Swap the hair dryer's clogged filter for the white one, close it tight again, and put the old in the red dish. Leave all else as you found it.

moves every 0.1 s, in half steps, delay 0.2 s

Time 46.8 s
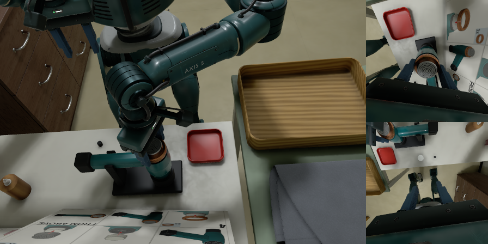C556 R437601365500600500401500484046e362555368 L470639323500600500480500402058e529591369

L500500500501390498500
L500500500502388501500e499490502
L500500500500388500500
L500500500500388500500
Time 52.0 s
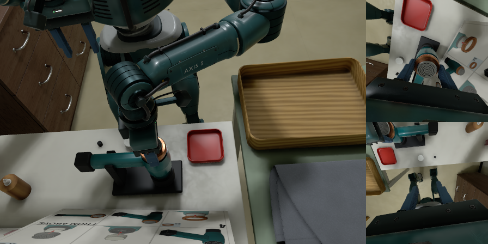C556 R437601365500600500401500484046e362554368 L471639323500600500534500406058e529590369

L500498500500386500500e501490503
L500498500501386498500
L500498500501386498500
L500498500500386500500
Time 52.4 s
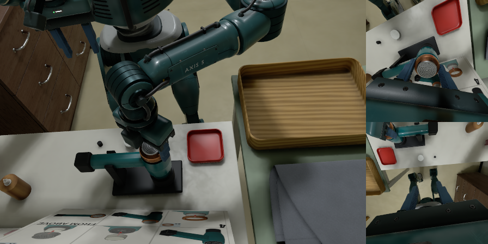C556 R437601365500600500401500484046e362554368 L471638323500600500588500453058e529589369

L500500500498386499500e500492500
L500498500499386497500
L500498500501386498500
L502500501501386498500e499490502
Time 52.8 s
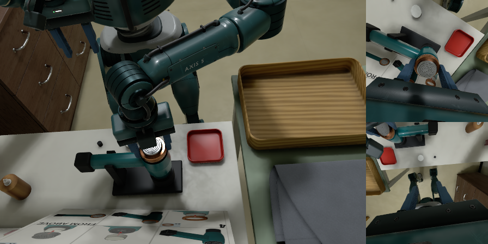C556 R437601365500600500401500484046e362554368 L470638323500600500590500544058e529588370

L502500501501386498500
L502500501500386500500
L502498501501390498500
L500498500501402498500e496492500
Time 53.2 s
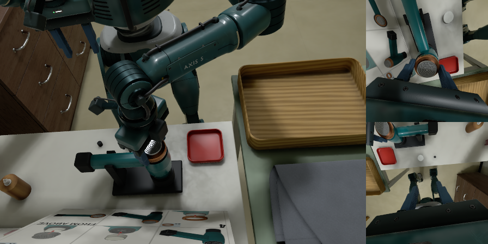C556 R437601365500600500401500484046e362554368 L470638323500600500527500596058e529586370

L500500500500438500500
L500500500502476501500
hold
hold
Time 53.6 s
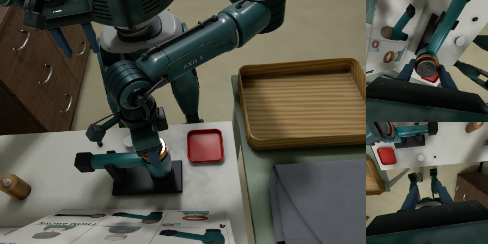C556 R437601365500600500401500484046e362554368 L471638323500600499470501595058e529585370

L499500502500500500510
hold
hold
hold
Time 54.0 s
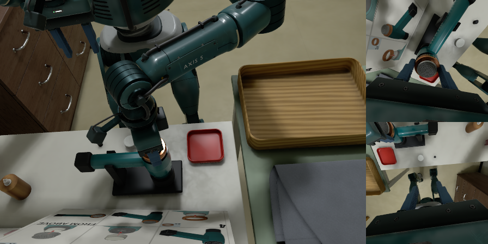C556 R437601365500600500401500484046e362554368 L470638323501600499470501595068e529585370

L502500501502508501500
L502500501502544501500
L500500500500582500500e500502500
L498500499500604500500
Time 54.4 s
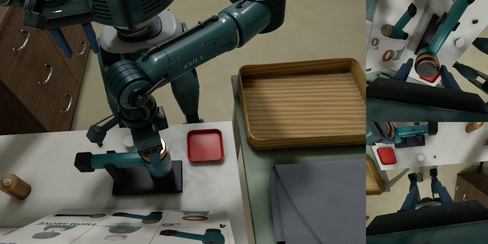C556 R437601365500600500401500484046e362554368 L471638323500600500472500596068e529586370

L498498499500610500500
L500500500500612500500e500502500
L500500500500614500500
L500500500502614501500
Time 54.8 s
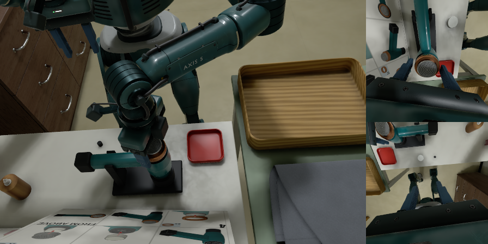C556 R437601365500600500401500484046e362554368 L470638323500600500549500587068e529587370

L500500500502614501500
L500500500499614502500e501506498
L500500500499614502500
L500500500500614500500
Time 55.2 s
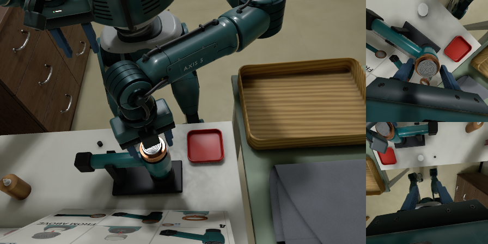C556 R437601365500600500401500484046e362554368 L470638323500600500598500521068e529589370

L500500500500614500500e498502499
L500500500500614500500
L500500500500614500500
L500500500500614500500e498502499
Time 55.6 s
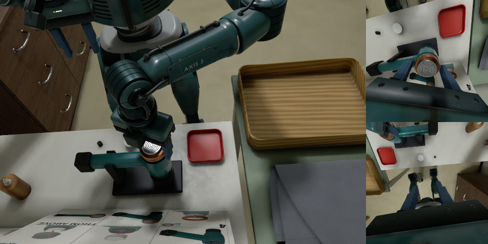C556 R437601365500600500401500484046e362554368 L470638323500600500581500442068e529590369

L500500500500614500500
L500500500500610500500
L500502500500598500460
L500500500500560500460e498498499
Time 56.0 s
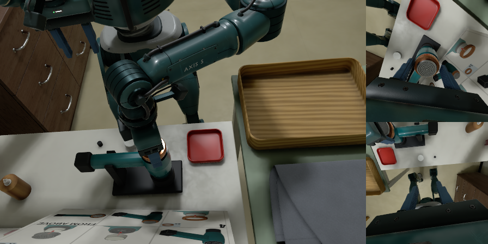C556 R437601365500600500401500484046e362554368 L470638323500600500521500402068e529590369

L500500500500522500460
L500498500500504500460
L500498500500494500490
L500498500500458500490
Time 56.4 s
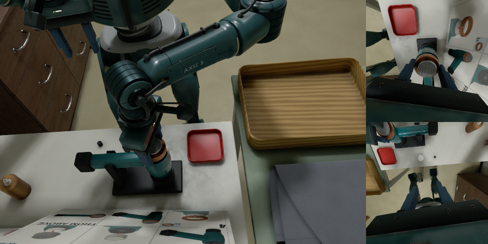C556 R437601365500600500401500484046e362554368 L471638323500600500474500403058e529591369

L500498500500418500490
L500498500500394500500e498494499
L500498500500388500500
L500498500500388500500
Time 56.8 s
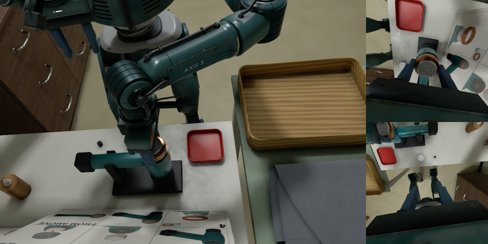C556 R437601365500600500401500484046e362554368 L471638323500600500514500401057e529590369

L500498500501386498500e499492502
L500498500501386498500
L500498500500386500500
L500498500500386500500e498494499
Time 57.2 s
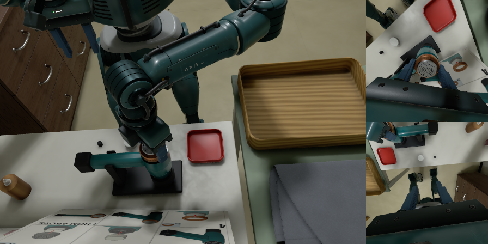C556 R437601365500600500401500484046e362554368 L471638323500600500583500444057e529589369

L500498500500386500500
L500498500500386500500e501486503
L500498500500386500500
L500498500500386500500
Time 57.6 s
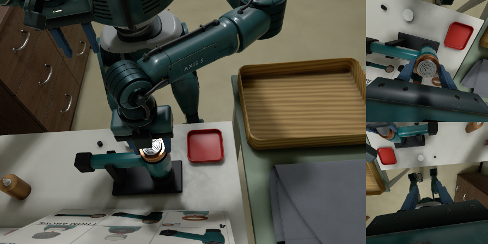C556 R437601365500600500401500484046e362554368 L471638323500600500599500514057e529589369

L500498500500386500500
L500498500500386500500e499490502
L500498500500386500500
L500498500500390500500
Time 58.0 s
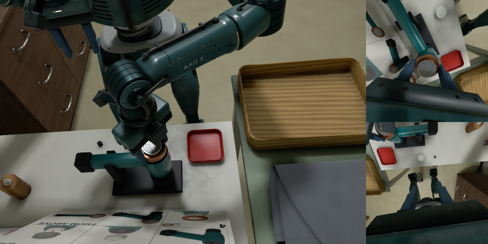C556 R437601365500600500401500484046e362554368 L471638323501600500556500583057e529587370

L500498500500400500500
L500500500500438500500
L500502500500478500500
hold
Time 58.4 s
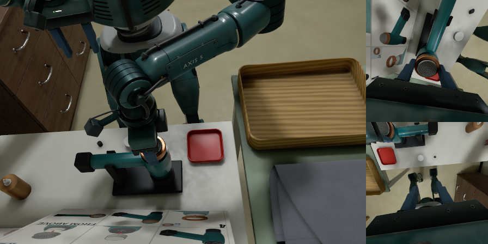C556 R437601365500600500401500484046e362555368 L471638323500600500474500596057e529585370

hold
L500500500500500500511
hold
hold
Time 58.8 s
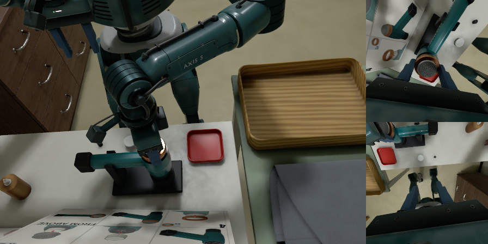C556 R437601365500600500401500484046e362555368 L471638323500600500470500595058e529586370

hold
L500498500
L500486500
L499474502500500500469
L499480502e499486502
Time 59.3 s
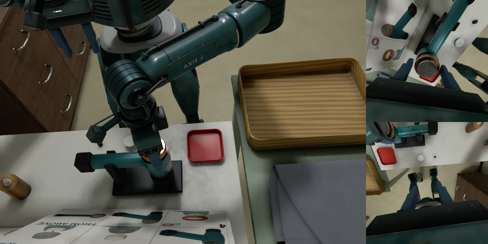C556 R437601365500600500401500484046e362555368 L471637323500600500470500595068e529585370

Le501488503
hold
L500500500
hold
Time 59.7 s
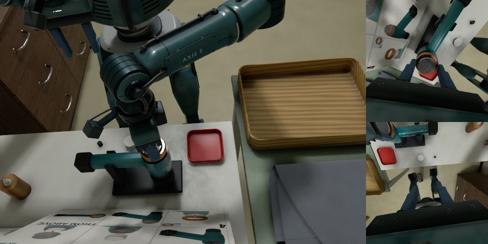C556 R437601365500600500401500484046e362554368 L470634323500600500470500595045e529583370

hold
hold
L500492500499500502490
L500482500
L500472500500500500500
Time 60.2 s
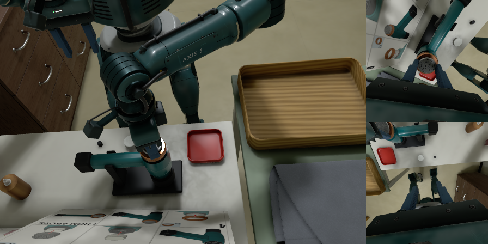C556 R437601365500600500401500484046e362554368 L470634323500600500470500595043e529583370

L500466500
L500462500
L500464500
L500478500
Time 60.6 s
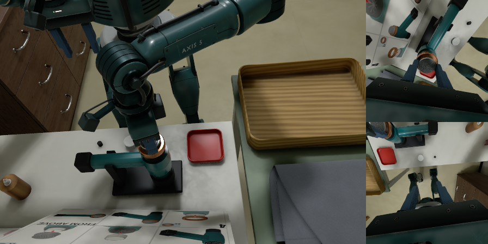C556 R437601365500600500401500484046e362554368 L470627323500600500470500595043e528580371

hold
L500500500
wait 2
R509508489 L518498494
R520516475 L537494485
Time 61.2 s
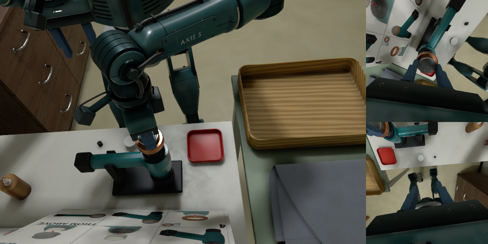C556 R437601365500600500401500484046e362554368 L470624323500600500470500595043e528578371

R535526458 L565492474
R545534446 L584490467
R551540435 L595488464
R555542433e557516472 L599486462e531494514
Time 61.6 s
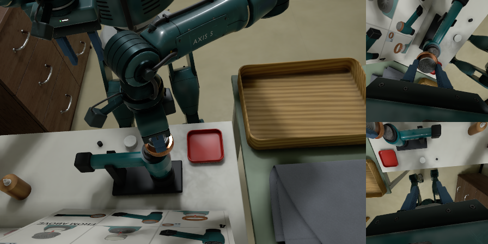C556 R442605358500600500401500484046e369557363 L480622320500600500470500595043e533579373

R556542431 L601486461
R557542430 L600484463
R556544429 L596486463
R555544430 L588488465
